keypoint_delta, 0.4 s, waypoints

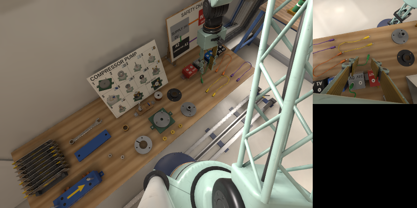R 316 722 569, 16 96 -23, -93 8 -36, 52. Base. Camera 840, 0 92 40, 100 0 0

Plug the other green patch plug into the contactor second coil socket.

R487579523515469425506457422 B500500500
